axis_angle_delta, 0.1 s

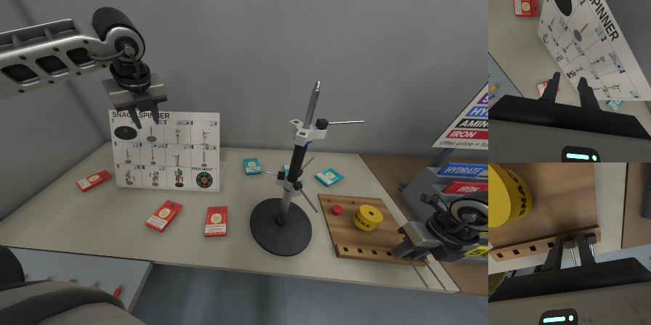R 435 -320 40, 3 1 -100, 25 -97 0, 29. L 424 427 303, 21 36 -91, 87 -50 0, 36. Base. Head 20 40. Camera 120 29 507, 72 26 -64, 34 -94 0

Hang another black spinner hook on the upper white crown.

right position: 0.0 0.0 0.0; gripper: 0.0
base: 0.0 0.0 0.0
